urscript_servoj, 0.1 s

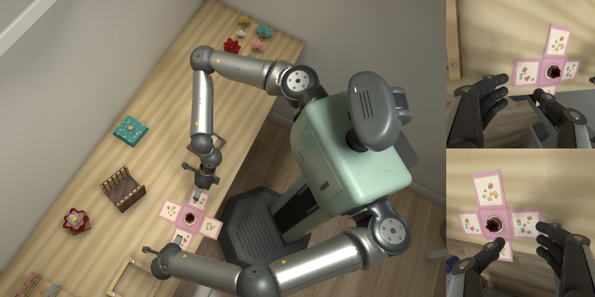R joints 61 53 -97 122 -56 -35 -80, 393 -169 87, 18 18 -97, -67 -70 -25, 50, tips 0 -34 145, 23 32 147, 0 33 147, -23 33 147. L joints 89 2 -138 62 -34 40 -150, 558 9 94, -26 -28 -93, -63 -68 38, 40, tips 0 30 145, 23 -28 146, 0 -28 146, -23 -28 146. Torso joints 909. Base. Camera 628 201 1494, -25 -33 -91, -92 38 12
servoj([1.0675, 0.9233, -1.6902, 2.1267, -0.9752, -0.6061, -1.3965]) # right
rq_move(154) # right
set_thumb([0.000, -0.034, 0.145]) # right
set_index([0.023, 0.032, 0.147]) # right
set_middle([0.000, 0.033, 0.147]) # right
set_ring([-0.023, 0.033, 0.147]) # right
servoj([1.5600, 0.0436, -2.4023, 1.0745, -0.5899, 0.6912, -2.6102]) # left
rq_move(174) # left
set_thumb([0.000, 0.030, 0.145]) # left
set_index([0.023, -0.028, 0.146]) # left
set_middle([0.000, -0.028, 0.146]) # left
set_ring([-0.023, -0.028, 0.146]) # left
set_torso([0.909])
set_base([0.000, 0.000, 0.0000])

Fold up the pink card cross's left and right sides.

servoj([0.9705, 1.1505, -1.7069, 2.2422, -0.6966, -0.6251, -1.6676]) # right
rq_move(152) # right
set_thumb([0.000, -0.035, 0.145]) # right
set_middle([0.000, 0.034, 0.147]) # right
servoj([1.5565, 0.0390, -2.4037, 1.0769, -0.5909, 0.6813, -2.6063]) # left
rq_move(173) # left
set_thumb([0.000, 0.031, 0.145]) # left
set_base([0.000, 0.000, -0.0001])
